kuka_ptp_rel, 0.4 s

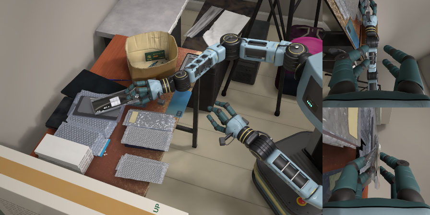R joints 82 53 -80 78 6 -35 79, 763 -375 72, 98 -17 -9, 9 -1 100, 3, tips 19 -8 131, 19 11 132, -19 10 132, -19 -10 132. L joints 66 26 -60 101 -88 22 -19, 521 -126 117, 29 -96 0, 0 0 100, 30, tips 19 23 131, 19 -23 131, -19 -23 131, -19 23 131. Torso joints 367. Camera 990 575 1127, -23 -61 -76, -91 41 -5

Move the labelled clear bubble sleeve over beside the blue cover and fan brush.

R: PTP_REL {A1 -1.40, A2 2.83, A3 2.00, A4 5.21, A5 -4.49, A6 -1.42, A7 2.87}
R: GRIP(0.0)
L: GRIP(29.9)
